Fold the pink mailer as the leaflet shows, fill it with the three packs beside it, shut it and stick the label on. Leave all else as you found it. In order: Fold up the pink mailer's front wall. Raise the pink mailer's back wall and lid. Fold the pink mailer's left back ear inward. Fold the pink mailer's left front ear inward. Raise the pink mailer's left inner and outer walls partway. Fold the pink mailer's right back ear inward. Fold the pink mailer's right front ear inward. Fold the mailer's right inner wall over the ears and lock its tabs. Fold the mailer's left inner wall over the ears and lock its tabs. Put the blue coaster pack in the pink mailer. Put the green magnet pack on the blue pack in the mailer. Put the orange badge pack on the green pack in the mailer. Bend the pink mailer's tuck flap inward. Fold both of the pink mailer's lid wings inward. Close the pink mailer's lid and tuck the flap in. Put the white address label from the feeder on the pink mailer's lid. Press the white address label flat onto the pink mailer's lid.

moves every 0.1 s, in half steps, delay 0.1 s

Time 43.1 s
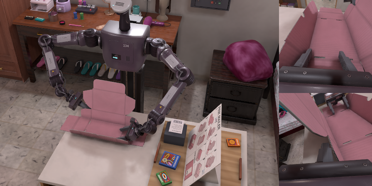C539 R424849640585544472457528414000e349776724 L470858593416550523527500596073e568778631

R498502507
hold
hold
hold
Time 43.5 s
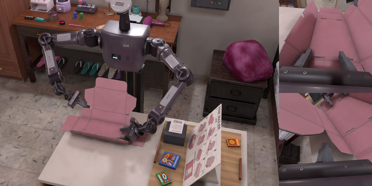C539 R422850644585547476454543422000e348775726 L470858593416550523527500596073e568778631

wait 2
R504500499
hold
R504500499502500499500
hold
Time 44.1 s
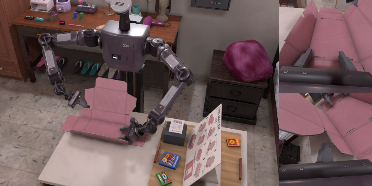C539 R423850644585547476454543422000e349775726 L470858593416550523527500596073e568778631

hold
R497502497524514502500
R492506494546528505500
R490506495555532506500
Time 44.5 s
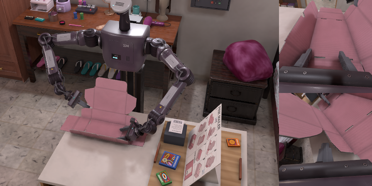C539 R422850644583551477449553432000e348775726 L470858593416550523527500596073e568778631

R490506495555534506500
R492506494555534506500e500490483
R492508496557532505500
R490506497555532506500
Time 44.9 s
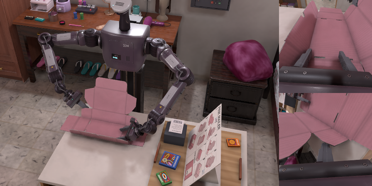C539 R419851643575563481434571475000e348774724 L470858593416550523527500596073e568778631

R490506497554534504500
R491504493551532505500
R491504482542526504500
R490502459527514503500
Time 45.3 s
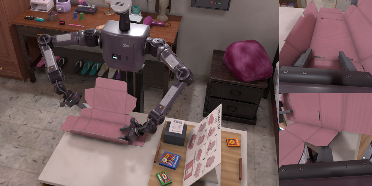C539 R417852642569571490431570520000e349773718 L470858593416550523527500596073e568778631

R492500437511506500500
R507506425502502493500
R525506427497502486500
R546502439495502485500e517516453
